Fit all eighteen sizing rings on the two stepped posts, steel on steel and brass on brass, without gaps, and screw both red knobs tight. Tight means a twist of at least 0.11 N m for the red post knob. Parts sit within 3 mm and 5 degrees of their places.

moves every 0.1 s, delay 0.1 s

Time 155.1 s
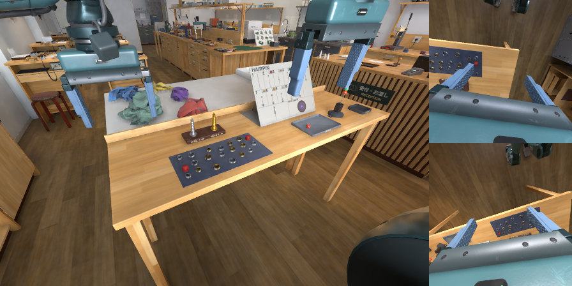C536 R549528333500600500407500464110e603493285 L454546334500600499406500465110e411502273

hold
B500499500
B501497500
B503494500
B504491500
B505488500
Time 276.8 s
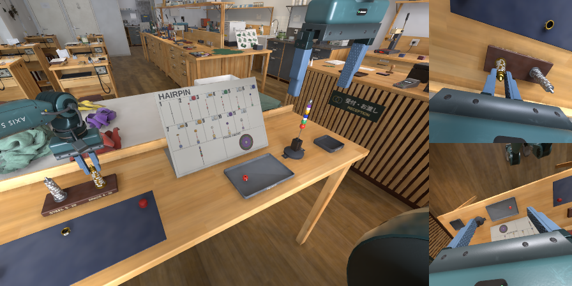C536 R549528333500600500407500464110e603493285 L408600352500600500413500451022e399535278

hold
L500498501
L500493500
L502487498
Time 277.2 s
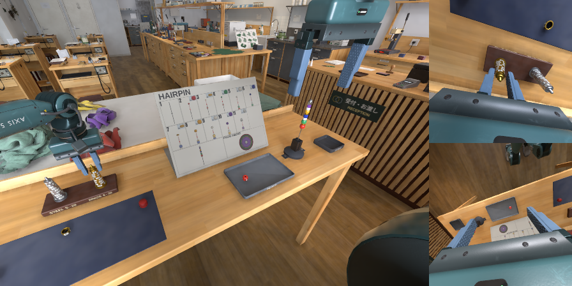C536 R549528333500600500407500464110e603493285 L407600352500600500413500451027e399534278

L507486488
L513489476
L515496464
L512504458e473487471
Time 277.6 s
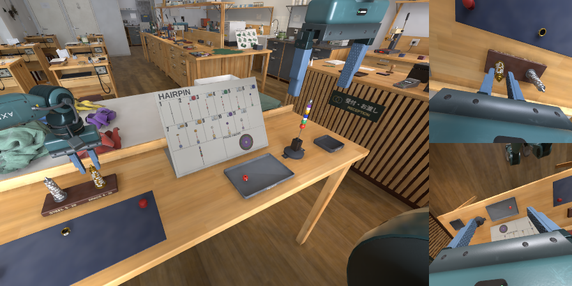C536 R549528333500600500407500464110e602493285 L410595347500600500413500451027e395530274

L501515456
L489523458
L480528460
L478528463
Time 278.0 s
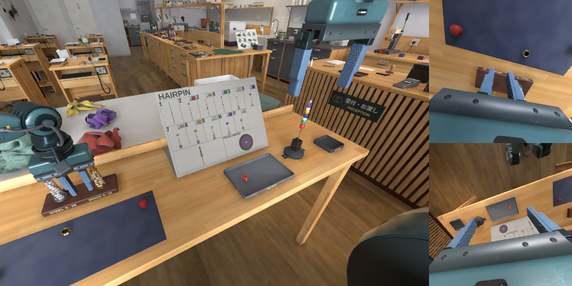C536 R549528333499600500407500464110e602493285 L411600330499600501413500451027e383528261

L481526468
L486523474
L491520484
L495515492
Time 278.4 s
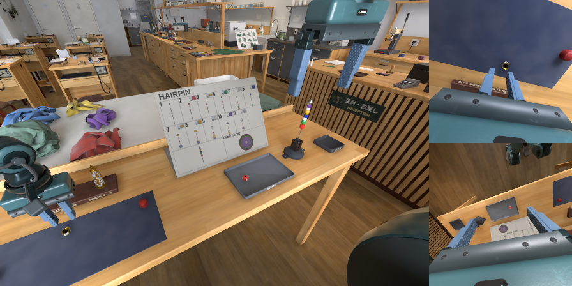C536 R549528333500600500407500464110e603493285 L403611317500600501413500451027e375532250

L499509498
hold
L500500500
hold
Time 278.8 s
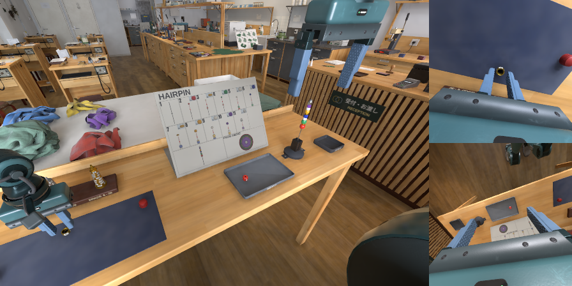C536 R549528333500600500407500464110e603493285 L402615315500600500413500451027e374534249

L499500500
L499506501
L500511501
L500511500
L500507500
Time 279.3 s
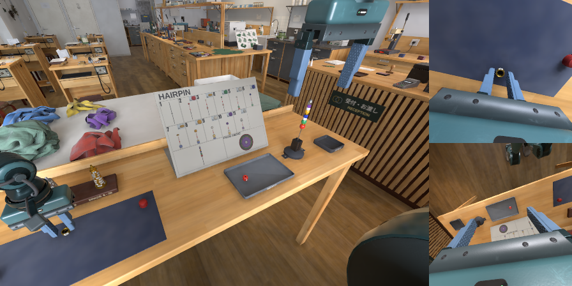C536 R549528333500600500407500464110e603493285 L402618315500600500413500451027e374535249

hold
L500501501
hold
L500500500
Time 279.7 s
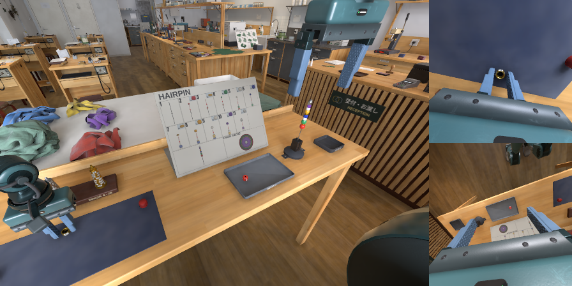C536 R549528333500600500407500464110e603493285 L401619315500600500413500451027e375536250

L500500500500500500486
hold
L500500500
hold
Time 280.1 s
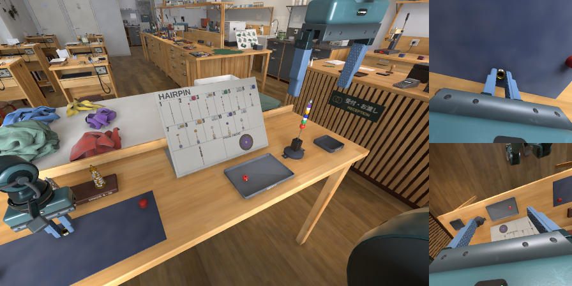C536 R549528333500600500407500464110e603493285 L401619315500600500413500451018e375536250

L500499500
L500493500500500500492
L501485501
L502475507
L504468514e506486508
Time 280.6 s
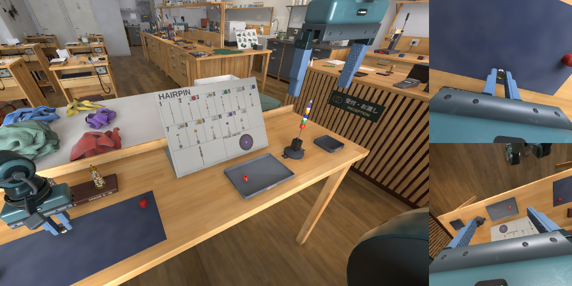C536 R549528333500600500407500464110e603493285 L402615315500600500413500451018e374535249

L507466524e512484518
L509468532
L510469536
L509470538
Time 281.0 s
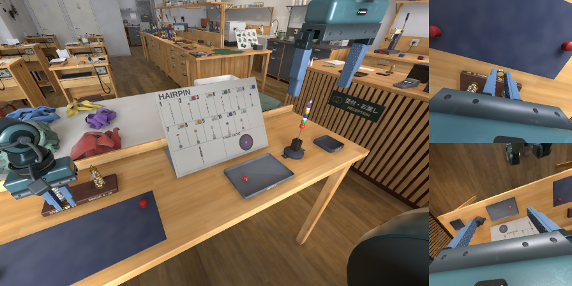C536 R549528333500600500407500464110e602493285 L404603324500600500413500451018e379529255

L508473540
L506478541
L503487539
L500494535
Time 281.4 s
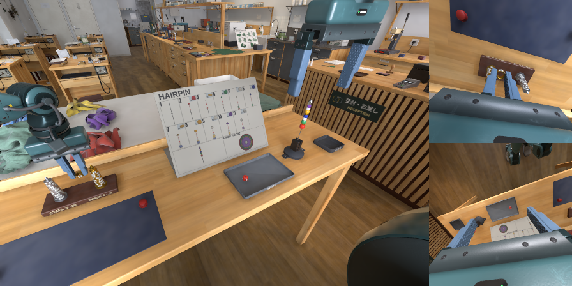C536 R549528333500600500407500464110e602493285 L408591343500600500413500451018e389527268

L498499526
L498500517
L498500508
L499500503
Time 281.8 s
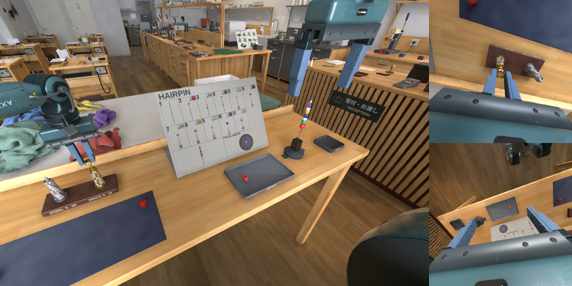C536 R549528333500600500407500464110e603493285 L408590352500600500413500451018e399530277

hold
hold
L500507500
L500514500
L500517500
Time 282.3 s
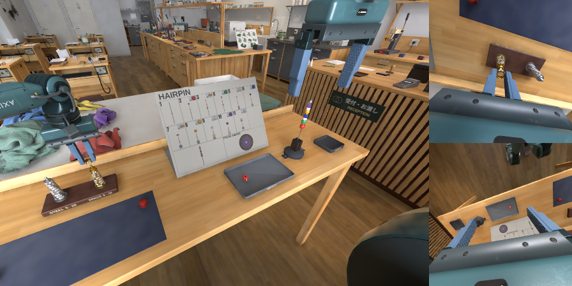C536 R549528333500600500407500464110e602493285 L407591353500600500413500451018e400530278

L500516500
L500512500
L500507500
L500503500
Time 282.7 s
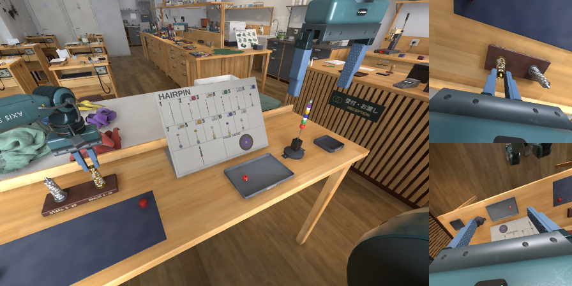C536 R549528333500600500407500464110e603493285 L407597353500600500413500451018e400533278

hold
hold
L500501500500500499513
hold
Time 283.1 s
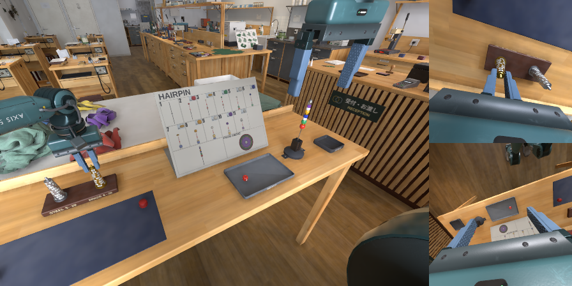C536 R549528333500600500407500464110e603493285 L407598353500600500413500451018e400534278

hold
hold
L500499500
L500494500
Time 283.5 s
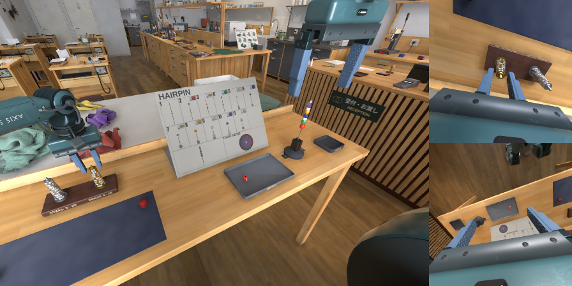C536 R549528333500600500407500464110e603493285 L407598353501600500413501451031e399534278

L501489498
L504486492500496500500
L509487485500490500500e489483489
L514492477500486500500e484482483
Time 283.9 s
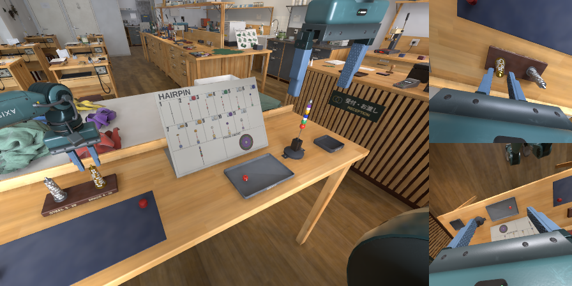C536 R549528333500600500407500464110e603493285 L409594350501600500415501448031e398532277

L519497471500483500500e482485481
L525504472500482500500e486491485
L529509478500482500500
L532514488499482499500
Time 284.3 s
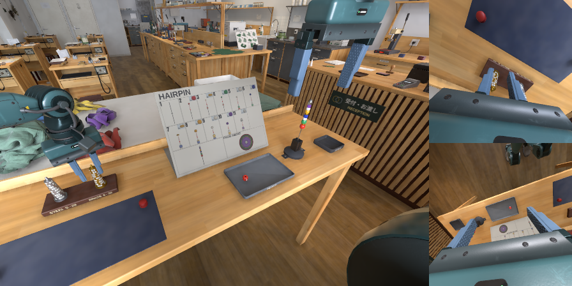C536 R549528333500600500407500464110e603493285 L417594340500600501430500429031e392525270

L534517495500481499500
L535519497500481500500
L535520498500481500500
L534519498500482499500
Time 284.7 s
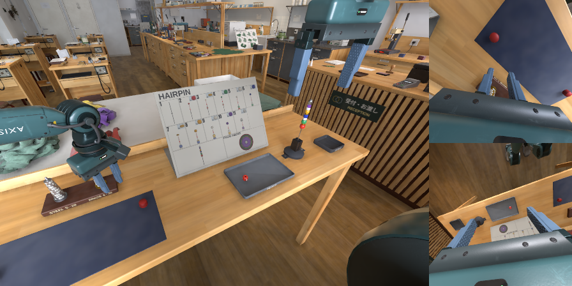C536 R549528333500600500407500464110e603493285 L431601337500600500451500413031e394526272

L533519498500482499500
L529519499500482500500
L522518499500482500500
L513515500501484500500
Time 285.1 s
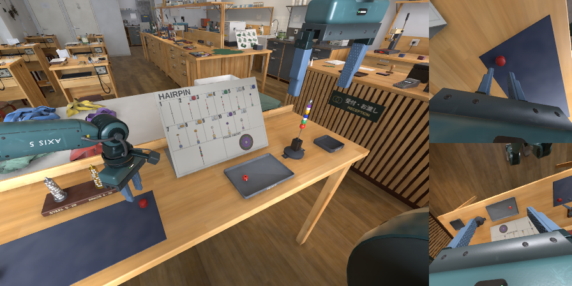C536 R549528333500600500407500464110e602493285 L444609336500600500476500403031e401529278

L505511499500488500500
L502507500500493500500
hold
hold
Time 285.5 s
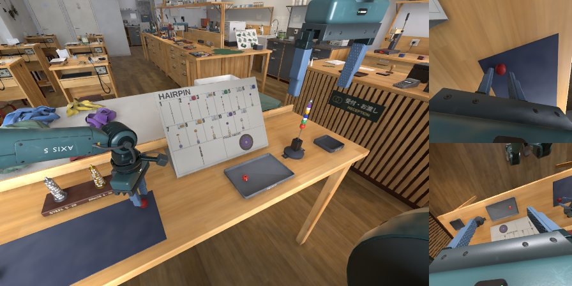C536 R549528333500600500407500464110e603493285 L447613336500600500491500400031e403531280

hold
L500507499
L500514499e502504502
L500515499
L500510500
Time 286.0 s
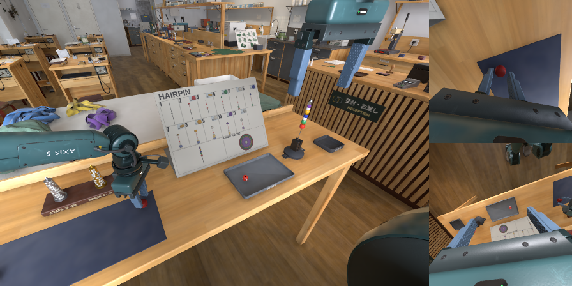C536 R549528333500600500407500464110e603493285 L447616335500600500491500400031e403532280

L500505500
hold
hold
L500500500500500500482
hold
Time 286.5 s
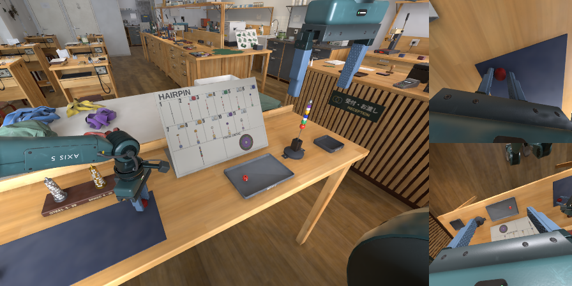C536 R549529333500600500407500464110e603493285 L447618335500600500491500400031e404533281

hold
hold
L500499500
L500494500
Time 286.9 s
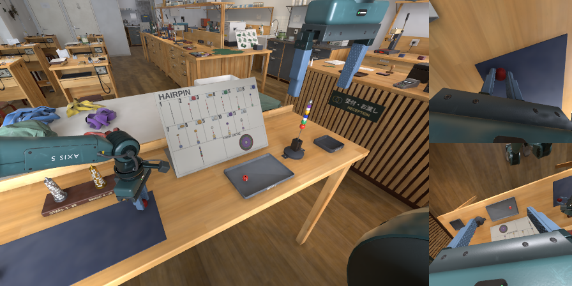C536 R549529333500600500407500464110e603493285 L447618335500600500491500400023e404533281

L499486500
L494477501500496499500
L488472503500491499500
L479471507500486500500
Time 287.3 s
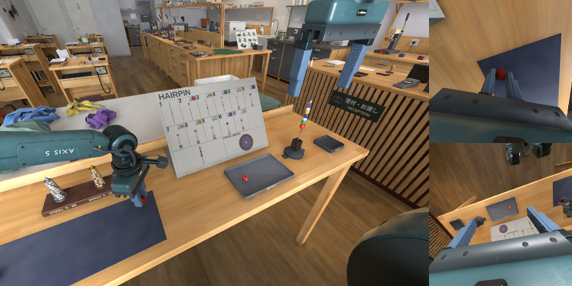C536 R549529333500600500407500464110e603493285 L446613335500600500493500400023e403530280

L471473509500484500500
L467475510500482500500
L465476510500482500500
L465477511500482500500
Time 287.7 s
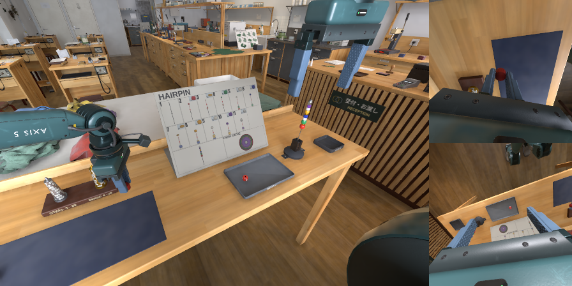C536 R549529333500600500407500464110e603493285 L435602339501600500515500401023e399526276

L464478512500483500500
L464481514500483500500
L464485516500482500500
L468492517500482501500
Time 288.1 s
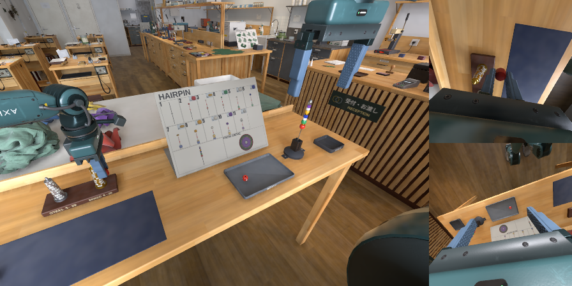C536 R549529333500600500407500464110e603493285 L420593344501600500539500408023e397524274

L474497517500483501500
L481500513500486501500
L488500509500489500500
L494500505501493500500
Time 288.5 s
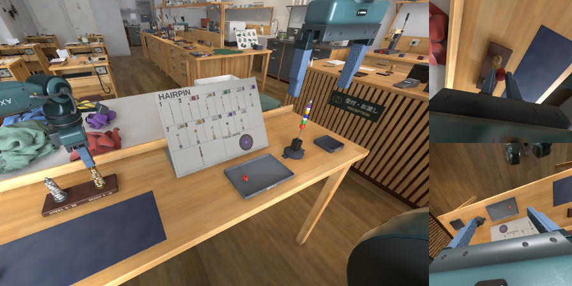C536 R549529333500600500407500464110e603493285 L409590351500600500560500420023e400526277

hold
hold
hold
L500503500
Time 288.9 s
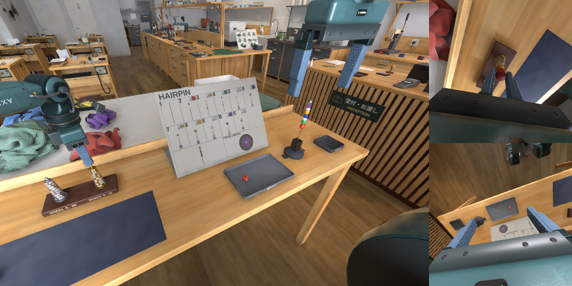C536 R549529333500600500407500464110e603493285 L407591352500600501565500424023e400527277

L500507500
L499508499
L499507499
L500506500
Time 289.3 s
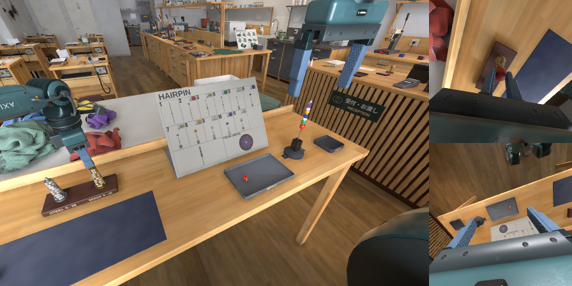C536 R549529333500600500407500464110e603493285 L407593352500600501565500424023e400528277

L500507500499503500500
L500507499499520500500
L499505499499538501500e500501499
L499502498499547501500
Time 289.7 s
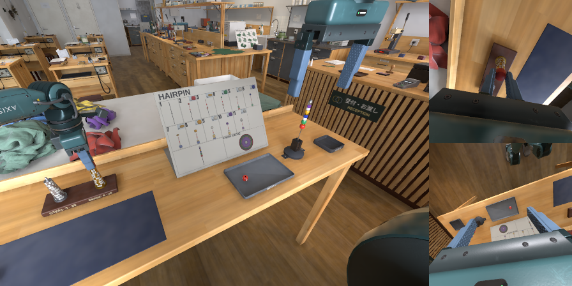C536 R549529333500600500407500464110e603493285 L407594352501600501550501413023e400529277

L499502498499549501500
L499502498499550501500
L499502498499550501500
L499502498499550500500
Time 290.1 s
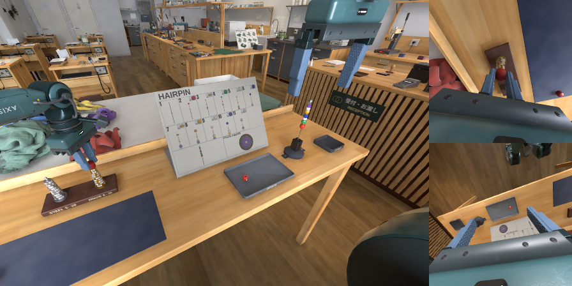C536 R549528333500600500407500464110e602493285 L407594352500600501483501402023e400529277

L499502498499550500500
L499502498499550501500
L499502498499549501500
L499502498499549501500
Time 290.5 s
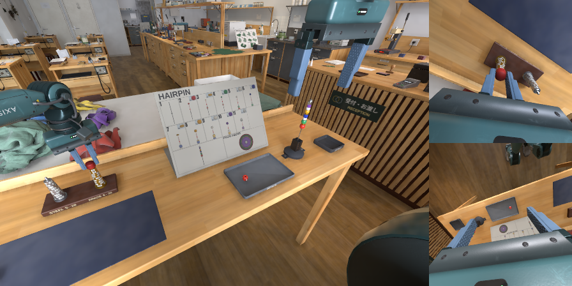C536 R549528333500600500407500464110e602493285 L407594352501600501422501437023e399531277

L499502498499547501500e501500502
L499502499499530501500
L499502499499512501500
hold
